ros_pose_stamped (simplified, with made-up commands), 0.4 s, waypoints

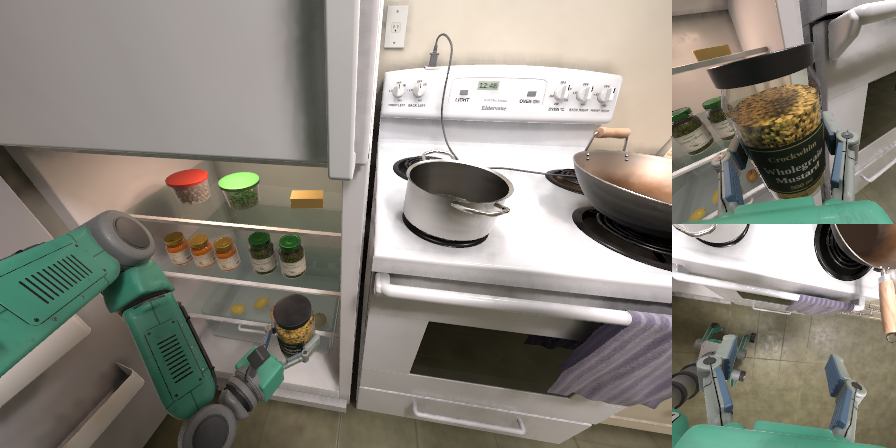R 370 -333 1171, 34 -5 -94, 8 -99 8, 99. L 391 195 754, 96 -26 -8, -26 -97 0, 80. Base. Head 17 36. Camera 126 26 1254, 77 24 -58, 30 -95 0
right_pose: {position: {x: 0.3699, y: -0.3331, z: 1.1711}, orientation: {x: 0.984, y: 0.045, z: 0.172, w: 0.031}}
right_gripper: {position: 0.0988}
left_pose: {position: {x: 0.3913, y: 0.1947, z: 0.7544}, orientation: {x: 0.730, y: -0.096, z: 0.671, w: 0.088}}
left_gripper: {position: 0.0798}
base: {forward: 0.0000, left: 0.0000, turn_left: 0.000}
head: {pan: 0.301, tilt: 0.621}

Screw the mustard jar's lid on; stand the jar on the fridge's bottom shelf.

right_pose: {position: {x: 0.3699, y: -0.3331, z: 1.1671}, orientation: {x: 0.984, y: 0.043, z: 0.170, w: 0.029}}
left_pose: {position: {x: 0.3913, y: 0.1947, z: 0.7524}, orientation: {x: 0.731, y: -0.095, z: 0.670, w: 0.088}}
left_gripper: {position: 0.0712}
base: {forward: 0.0000, left: -0.0002, turn_left: 0.000}
head: {pan: 0.304, tilt: 0.618}
